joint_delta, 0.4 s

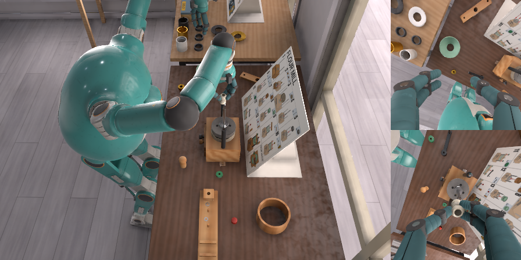R joints 138 55 -87 100 -59 90 -138, 436 -65 316, 1 -1 -100, 85 52 1, 11, tips 0 -14 144, 12 15 146, -12 14 146. L joints 7 122 43 114 -51 99 -18, 342 315 345, 0 -1 -100, 45 -89 1, 54, tips 0 36 145, 12 -35 146, -12 -35 147. Torso joints 428. Base. Camera 413 -934 1221, -6 62 -79, 100 5 -3

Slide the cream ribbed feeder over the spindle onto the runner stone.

R487513503515482470500489t500520490i500482493m500483493 L500500500500500500500501t500501500i500500500m500500500 B500500500
